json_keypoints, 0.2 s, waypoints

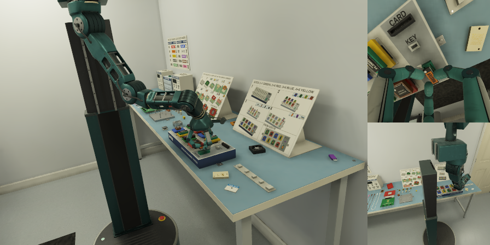R 384 345 66, -1 1 -100, 52 -86 -1, 21, tips 0 -19 136, 17 10 136, -16 9 135. Base. Camera 1252 -23 509, -90 30 -32, 35 93 -11
{"arm": {"points": [385.2, 344.7, 185.6, 372.9, 362.8, 65.9, 394.1, 327.8, 65.4], "thumb": [0.0, -18.9, 135.6], "index": [16.8, 9.7, 135.9], "middle": [-15.5, 9.0, 135.4]}, "base": [0.0, 0.0, 0.000]}

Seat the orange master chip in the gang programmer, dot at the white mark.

{"arm": {"points": [384.0, 345.4, 183.6, 372.8, 362.5, 63.7, 392.9, 329.5, 63.4], "thumb": [0.0, -19.1, 135.3], "index": [14.9, 8.8, 135.4], "middle": [-14.7, 8.6, 135.4]}}
